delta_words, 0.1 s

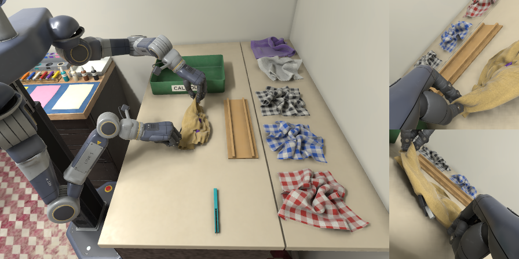R -112 621 578, 40 91 7, 90 -40 15, 0, tips 21 44 80, 17 48 124, 6 44 74, -10 40 66, -22 39 60. L -27 575 769, 13 99 -6, -92 14 37, 0, tips 16 -37 124, 22 -51 126, 8 -51 126, -13 -47 122, -27 -49 109. Base. Camera 641, -5 70 72, 100 7 0

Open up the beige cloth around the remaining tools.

R right 1 up 11 near 3 tipleft 1t501501500i500498500m500500500r500500499l500500500 L right 0t504461479i496524488m497512493r500500500l500500500 B500500500
